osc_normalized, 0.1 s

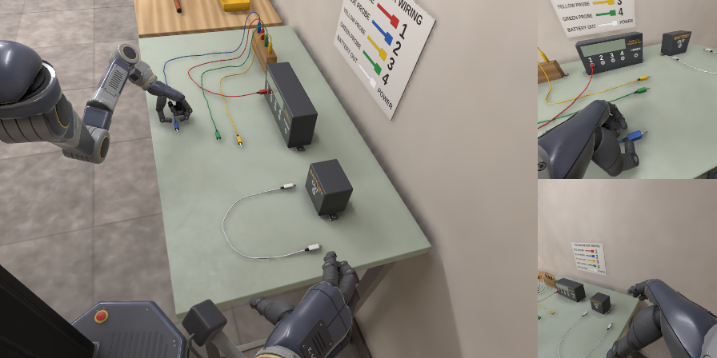R 520 -84 349, -8 69 -72, 89 38 27, 96, tips 15 -12 123, 21 106 124, 4 106 125, -13 107 122, -28 104 102. L 233 588 11, 12 -47 -87, -97 -25 0, 11, tips 17 -29 106, 18 -65 108, 6 -44 74, -10 -40 66, -21 -40 59. Base. Camera 446 -270 800, 7 63 -78, 100 -3 7

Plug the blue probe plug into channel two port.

[0.000, 0.000, 0.000, 0.000, 0.000, 0.000, -1.00, 0.000, 0.000, 0.000, 0.000, 0.000, 0.000, 0.000, 0.000, 0.000, 0.000, 0.000, 0.000, 0.000, 0.000, 0.000, 0.004, -0.011, -0.029, -0.007, -0.001, 0.002, 0.85, 0.000, 0.000, 0.000, -0.003, 0.016, 0.000, 0.000, 0.000, 0.000, 0.000, 0.000, 0.000, 0.000, 0.000, 0.000, 0.000, 0.000, 0.000]
